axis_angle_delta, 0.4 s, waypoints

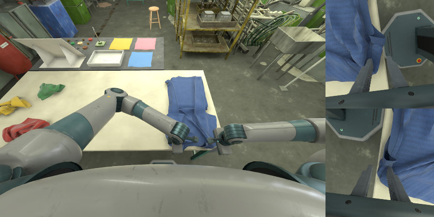R 276 -306 853, 0 0 -100, 100 0 0, 36. L 281 -73 853, 0 0 -100, -100 0 0, 36. Base. Head 0 58. Camera 123 -3 1559, 53 0 -85, 0 -100 0

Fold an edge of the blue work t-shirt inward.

right position: 3.0 -3.2 5.9; rotation: 0.02 0.01 -1.00 8.8; gripper: 4.0
left position: 2.1 2.4 5.8; rotation: -0.01 0.00 1.00 9.3; gripper: 4.0
base: 0.0 0.0 0.0
